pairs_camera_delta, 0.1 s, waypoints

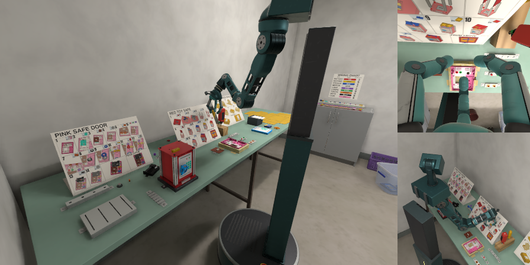R 118 -159 1350, -5 91 41, 94 -9 32, 40, tips 0 -28 153, 24 14 152, -24 14 152. Base. Camera 559, 1 -94 -35

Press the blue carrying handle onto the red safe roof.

position x=-57 y=+75 z=-82 rotation rx=-0.7 ry=-16.8 rz=-7.9 grip=-2 thumb thumb_x=+0 thumb_y=+1 thumb_z=+0 index index_x=+0 index_y=-1 index_z=+0 middle middle_x=+0 middle_y=-1 middle_z=+0 | base forward=+0 left=+0 turn_left=+0.0
